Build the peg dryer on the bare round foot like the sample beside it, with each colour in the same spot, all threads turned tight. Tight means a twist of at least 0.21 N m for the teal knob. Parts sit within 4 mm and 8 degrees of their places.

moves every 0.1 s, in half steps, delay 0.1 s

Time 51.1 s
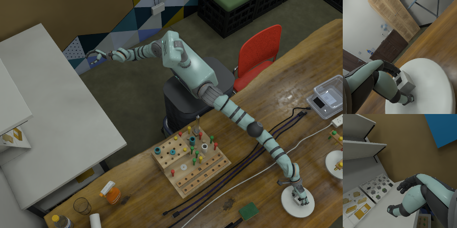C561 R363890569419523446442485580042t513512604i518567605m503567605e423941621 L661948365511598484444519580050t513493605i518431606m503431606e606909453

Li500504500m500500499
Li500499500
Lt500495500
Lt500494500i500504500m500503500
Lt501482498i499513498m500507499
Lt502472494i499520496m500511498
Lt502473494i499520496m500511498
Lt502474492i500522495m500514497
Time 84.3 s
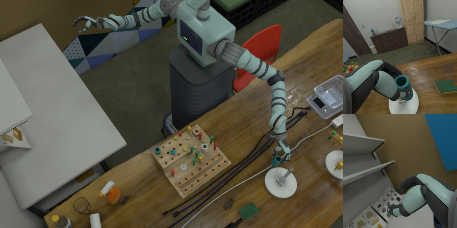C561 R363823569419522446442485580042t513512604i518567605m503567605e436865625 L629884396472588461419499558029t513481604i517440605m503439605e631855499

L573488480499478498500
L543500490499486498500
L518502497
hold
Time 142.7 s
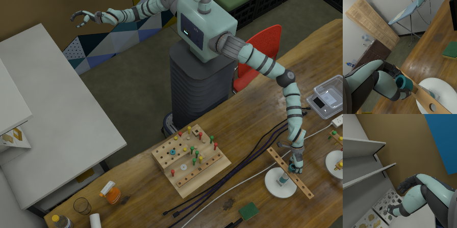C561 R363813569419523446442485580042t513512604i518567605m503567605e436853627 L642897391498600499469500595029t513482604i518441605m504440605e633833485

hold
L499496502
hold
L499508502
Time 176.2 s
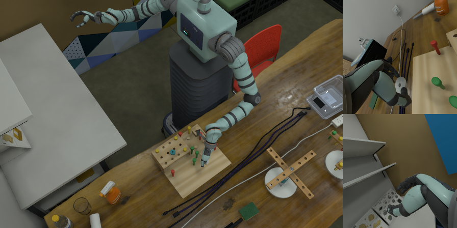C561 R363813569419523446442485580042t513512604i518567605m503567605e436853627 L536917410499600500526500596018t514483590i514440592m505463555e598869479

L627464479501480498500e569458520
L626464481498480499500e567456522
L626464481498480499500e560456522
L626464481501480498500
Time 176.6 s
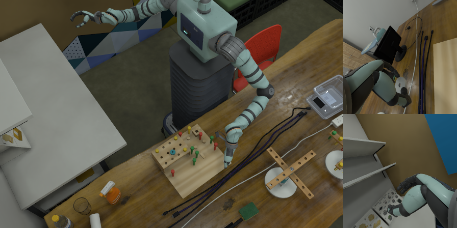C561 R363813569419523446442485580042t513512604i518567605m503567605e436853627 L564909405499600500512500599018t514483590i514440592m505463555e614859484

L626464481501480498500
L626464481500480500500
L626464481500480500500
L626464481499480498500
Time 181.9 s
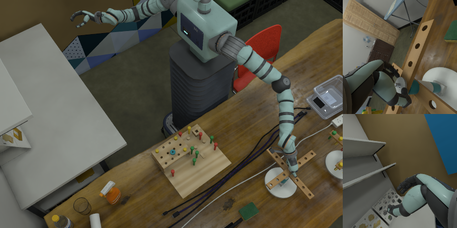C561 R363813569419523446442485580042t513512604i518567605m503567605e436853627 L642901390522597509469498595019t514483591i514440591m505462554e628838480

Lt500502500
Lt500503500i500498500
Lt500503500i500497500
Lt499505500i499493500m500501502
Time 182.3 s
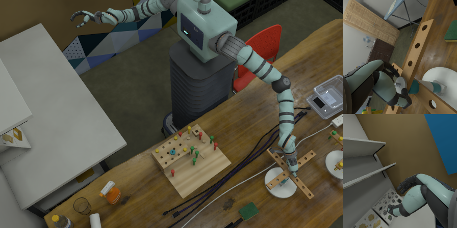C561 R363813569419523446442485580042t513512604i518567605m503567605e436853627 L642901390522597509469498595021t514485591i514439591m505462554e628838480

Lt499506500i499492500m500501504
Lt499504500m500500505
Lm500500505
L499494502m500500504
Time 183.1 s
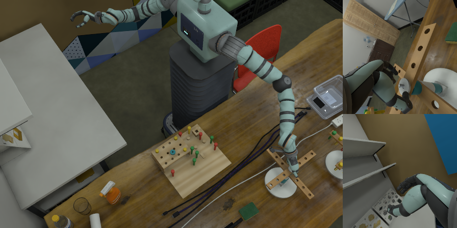C561 R363813569419523446442485580042t513512604i518567605m503567605e436853627 L641897390522597509469498595031t513491591i513431591m505463562e629836480

L498472501
hold
hold
hold
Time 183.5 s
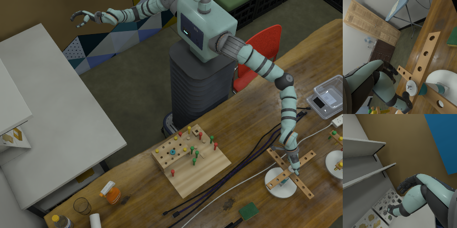C561 R363813569419523446442485580042t513512604i518567605m503567605e436853627 L641891390522597509469498595031t513491591i513431591m505463562e630833480

L499496502t500500501i500499502m500500501
Lt501503506i500495508m500500510
Lt502510511i502488512m499488529
Lt500516511i503484510m498469539
Lt499516507i504489506m499451533
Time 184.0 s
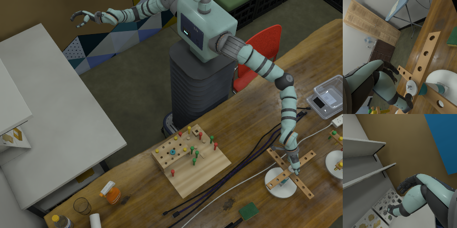C561 R363813569419523446442485580042t513512604i518567605m503567605e436853627 L641891390522597509469498595043t514497599i514421601m504460581e630833480

Lt501510502i503495502m500462516
Lt500505499m500474503
Li501498500m500488499
Lt499501500
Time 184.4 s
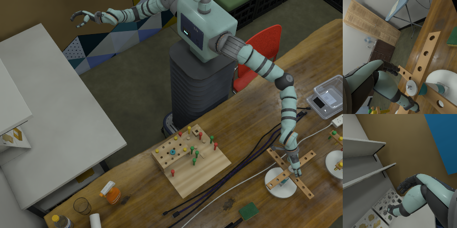C561 R363813569419523446442485580042t513512604i518567605m503567605e436853627 L641891390522597509469498595081t514509603i517413604m504415605e630833480

Lt499501500
hold
hold
L472500509500502500500t500490501i500505501m500506500
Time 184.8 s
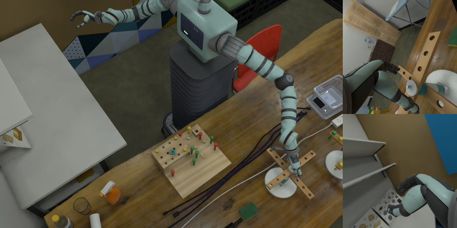C561 R363813569419523446442485580042t513512604i518567605m503567605e436853627 L641891390522597509469498595081t513511603i517411604m504411605e630833480

L441506516499506502500t500488501i500511501m500512500
L412510524499508504500t500487501i500512501m500512500
L391514531498510506500t500488500i500512500m500512500
L380516534498510506500t500488500i500511500m500512500
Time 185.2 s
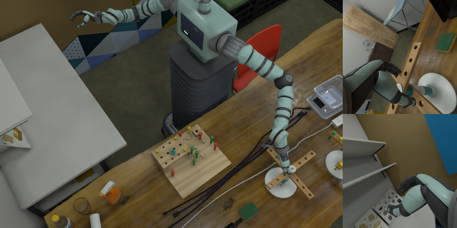C561 R363813569419523446442485580042t513512604i518567605m503567605e436853627 L626894394521597508474498596064t513499604i517422605m504422605e631835483

L375516534498512506500t500497500i500501500m500501500
L377518535500512508500t500493500i500504500m500503500
L378518533500512508500t500497500i500504500m500504500
L378518533498512506500i500504500m500505500
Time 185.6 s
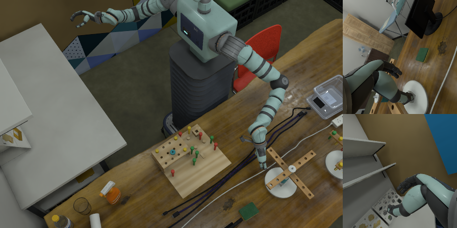C561 R363813569419523446442485580042t513512604i518567605m503567605e436853627 L600898401517598505482498598049t513490605i517429606m504428605e628843485

L378518533498510506500t500501500i501500500m499500500
L378516533500510506500t500495500i500503500m500501500e461542484
L378516533500512508500t500499500i500502500m500502500e455542483
L377518535500512508500t500497500m500502500e448546485
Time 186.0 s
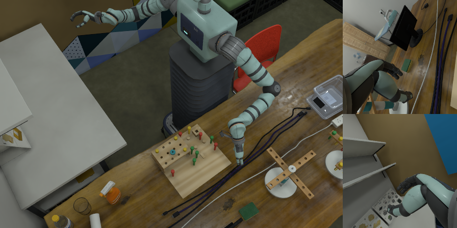C561 R363813569419523446442485580042t513512604i518567605m503567605e436853627 L573902409514599502490499600043t513487605i518432606m503431605e620852483

L380516534500512506500t500502500
L382516534500512506500
L380518534500510506500
L380518534500510506500
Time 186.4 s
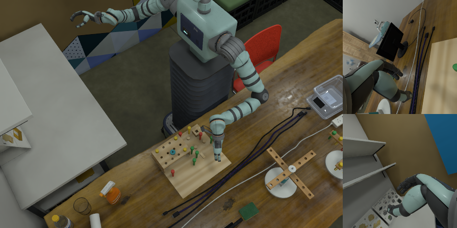C561 R363813569419523446442485580042t513512604i518567605m503567605e436853627 L542908417509600501500499600042t513488605i518433606m503433605e602866479

L380516534500512506500e424534488
L380516534500512508500e422528488
L382516532500512508500e419526491
L382518532500512506500e416522494
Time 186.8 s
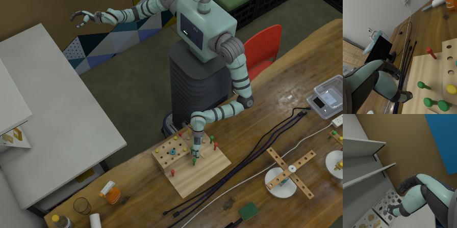C561 R363813569419523446442485580042t513512604i518567605m503567605e436853627 L519911424505600500507500600042t513488605i518433606m503433605e589872478

L382518534500512506500e414516494
L391520531500510506500e420510495
L407526527500508506500e432504497
L447536518501506504500
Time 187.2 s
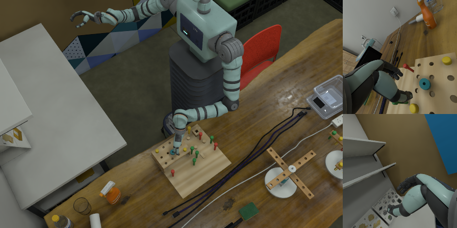C561 R362813569419523446442485580042t513512604i518567605m503567605e436853627 L493917430502600500515500599042t513488605i518433606m503433605e570875477

L484542506
L502528501
L506508500
hold
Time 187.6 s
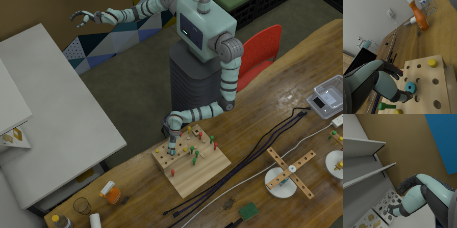C561 R363813569419523446442485580042t513512604i518567605m503567605e436853627 L489924432500600500517500599042t513488605i518433606m503433605e565875477

hold
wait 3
L504498499
hold
hold
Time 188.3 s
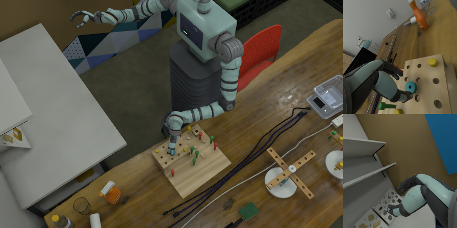C561 R362813569419523446442485580042t513512604i518567605m503567605e436853627 L489924432500600500517500599042t513488605i518433606m503433605e565875477

hold
L501516498
L501534498
L502538499
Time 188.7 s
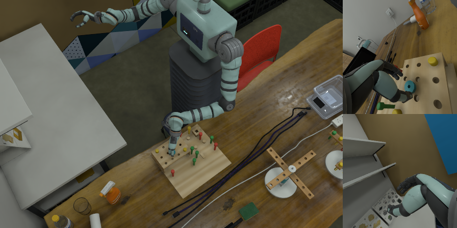C561 R363813569419523446442485580042t513512604i518567605m503567605e436853627 L489927431501600500517500599042t513488605i518433606m503433605e565875476

L502532499
L502518501
hold
hold
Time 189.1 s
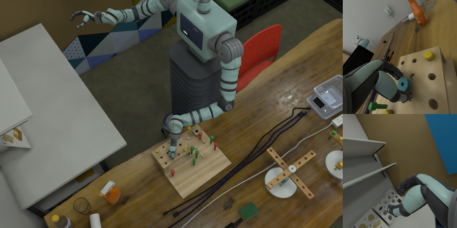C561 R362813569419523446442485580042t513512604i518567605m503567605e436853627 L489933431500600500517500599042t513488605i518433606m503433605e564875477

hold
Lt500494500i500506500m500506500
Lt500489500i500511500m500511500
Lt500491500i500509500m500509500
Lt500495499i500503499m500502499
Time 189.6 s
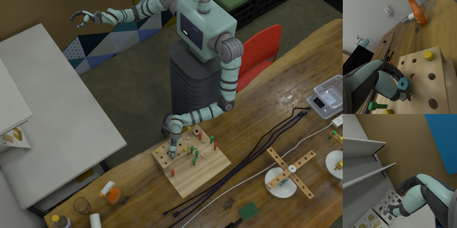C561 R363813569419523446442485580042t513512604i518567605m503567605e436853627 L489933431500600500517500599029t513482605i518440606m503440605e564875477

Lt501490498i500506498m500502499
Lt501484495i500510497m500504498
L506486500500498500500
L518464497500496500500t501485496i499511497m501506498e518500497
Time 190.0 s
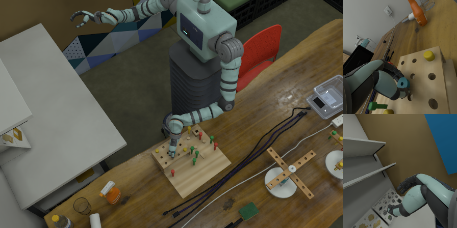C561 R363813569419523446442485580042t513512604i518567605m503567605e436853627 L489932431500600500517500599025t513478604i518442605m503441605e564875477

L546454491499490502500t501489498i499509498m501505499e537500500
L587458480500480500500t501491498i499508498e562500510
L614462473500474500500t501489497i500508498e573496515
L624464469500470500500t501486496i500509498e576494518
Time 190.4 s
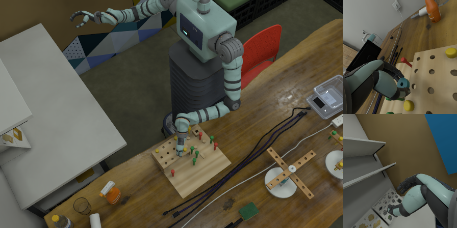C561 R362813569419523446442485580042t513512604i518567605m503567605e436853627 L502924428500600500506500600024t513479604i518443605m504442605e572876477

L626462468500470500500t501485496
L626464468499470498500m500505498
L626464468499470498500
L626462468501470498500e564480517
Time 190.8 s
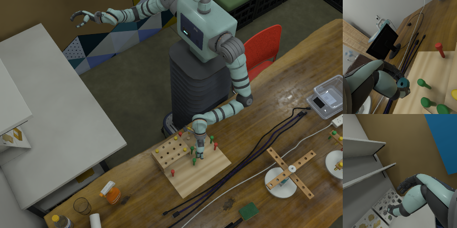C561 R363813569419523446442485580042t513512604i518567605m503567605e436853627 L529916421499600500484500599024t513478604i518443605m503441605e589874482

L625462470501470498500e561476514
L625464470501470498500e554476516
L625464470498470499500e549476516
L625462470499470498500e546476513
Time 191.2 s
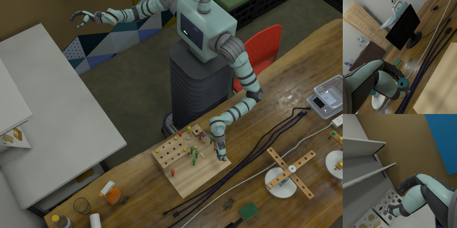C561 R363813569419523446442485580042t513512604i518567605m503567605e436853627 L556908414499600501463499593024t513478604i518443605m503441605e602869485

L625462470501470498500e541476508
L624462469501470498500e538474505
L624462469499470498500e535472502
L624462469499470498500
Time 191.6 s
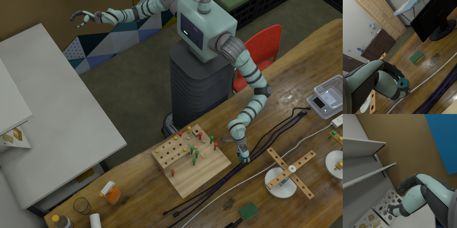C561 R363813569419523446442485580042t513512604i518567605m503567605e436854627 L583901406500600501443499582024t513478604i518443605m503441605e612863487

L623464471500472500500
L623464471500472500500
L623462471499470498500
L622462469499470498500e519464476
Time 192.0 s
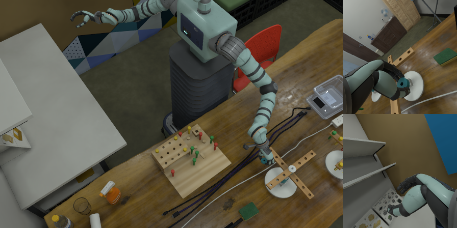C561 R363813569419523446442485580042t513512604i518567605m503567605e436854627 L610893399499600500426499568024t513478604i518443605m503441605e618857486

L619464470501470498500e517460470
L619462472501472498500
L597472476499476498500
L563490483499484498500
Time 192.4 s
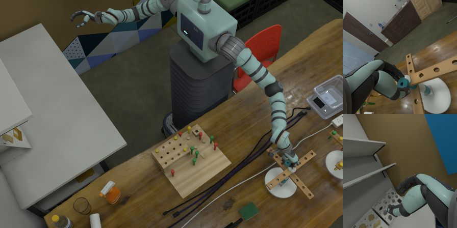C561 R363813569419523446442485580042t513512604i518567605m503567605e436854627 L636886393499600501414499551024t513478604i518443605m503441605e621849480

L533500493499492498500
L513500500
Lt500488497i499508498m500504499
Lt500491498i499506498
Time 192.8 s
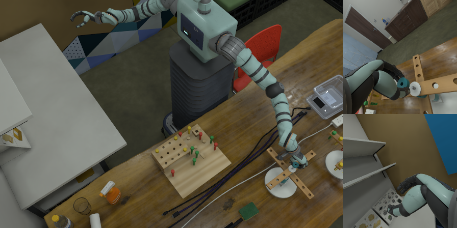C561 R363813569419523446442485580042t513512604i518567605m503567605e436853627 L643886391500600500411500546024t513478604i518443605m503441605e621846477

hold
hold
Lm501503499
L497496503
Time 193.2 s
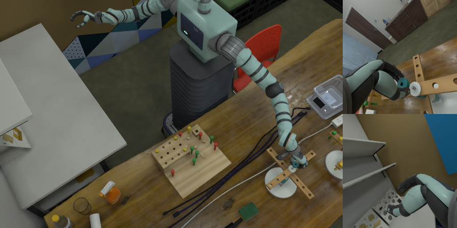C561 R363813569419523446442485580042t513512604i518567605m503567605e436853627 L643886391500600500411500546024t513479604i518443605m503441605e621846477

hold
hold
hold
L498512499
L499524498
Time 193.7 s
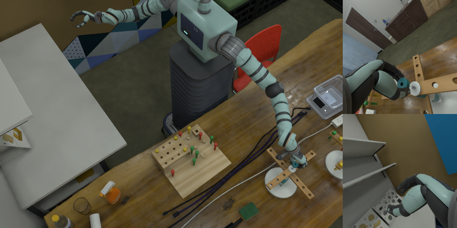C561 R363813569419523446442485580042t513512604i518567605m503567605e436853627 L642886391500600500411500546024t513479604i518442605m504441605e621846477

L498526499
L500524500
L500514500498500499500
hold
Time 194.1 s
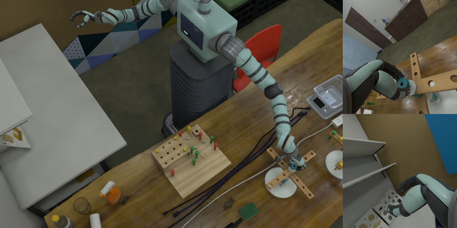C561 R363813569419523446442485580042t513512604i518567605m503567605e436853627 L642892390500600500411500546024t513479604i518442605m504441605e620848476

hold
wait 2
L499496504
hold
L499506504
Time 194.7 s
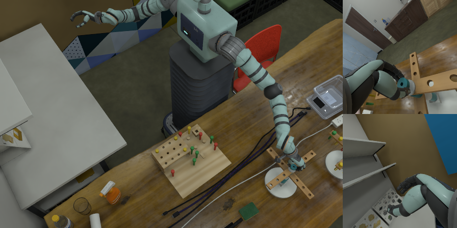C561 R363813569419523446442485580042t513512604i518567605m503567605e436853627 L642893390500600499411500546024t513479604i518442605m504441605e620848477

L499514502
L499510502
L499502502
Lt500489498m500504499
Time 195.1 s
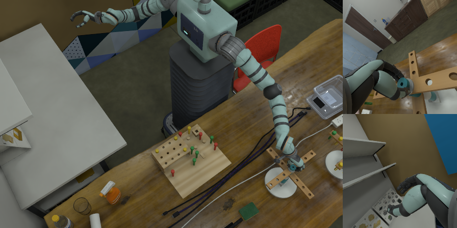C561 R363813569419523446442485580042t513512604i518567605m503567605e436853627 L642895391500600500411500545024t513479604i518442605m504441605e619849477

Lt500490498i500506499
L499496502500506500500
L499498502500542500500
L499498504500580500500
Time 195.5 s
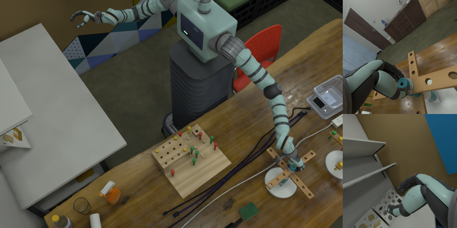C561 R363813569419523446442485580042t513512604i518567605m503567605e436853627 L642895391500600500414500551024t513478604i518442605m504441605e620849477

L500498508500598500500t500489497i499507498
L500498508499602502500t500487496i499508498m500505498
L500498506498600501500t500486496i499509498m500506498
L503498503498600501500
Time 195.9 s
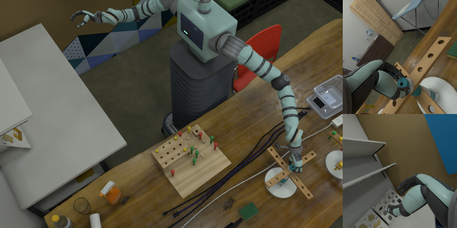C561 R363813570419522446442485580042t513512604i518567605m503567605e436853627 L642895392500600500469500595023t514478604i518443605m503441605e629842486

L504498501500600500500
L502498501499594502500
L498498501498560501500
L498496501
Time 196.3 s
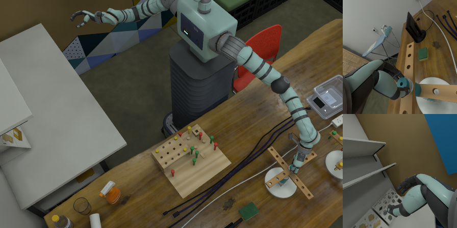C561 R363813569419522446442485580042t513512604i518567605m503567605e436854627 L642895392499600500537501593023t514478604i518443605m503441605e627840480

L499496502500504500500t499489497i500508498m501505499
Lt499491497i500506498m501504499
Lt498492498i500506499
hold
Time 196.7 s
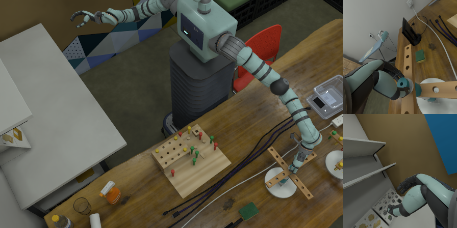C561 R363813569419522446442485580042t513512604i518567605m503567605e436853627 L642895392499600499541501591023t514478604i518443605m503441605e626840478

L499496502500498500500t499495499i500503499m500502499
L499496502500496500500t500499500i500501500m500501500
L499496502500494500500t501500500i500499500m500499500
L499496502500490500500t501501500i500498500m500498500
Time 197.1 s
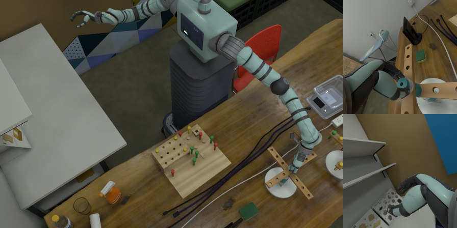C561 R363813569419523446442485580042t513512604i518567605m503567605e436853627 L642895392499600499539501592025t513479604i518442605m503441605e626840478

L499498502501470498500t501502500i500498500m500498500
L500498500502432499500t500503500i500497500m500497500
L498496499500408500500t500505500i500495500m500495500e526484539
L496496499498402499500t499505500
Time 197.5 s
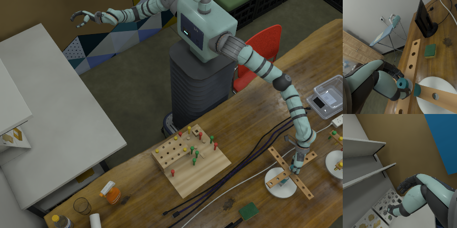C561 R363813569419522446442485580042t513512604i518567605m503567605e436853627 L642896392500600501495499600032t513482604i518438605m503437605e631838485

L498496499498400499500i499497500m500498500
L501496496498396499500
L503496497500394500500
L502496499500394500500t500501500
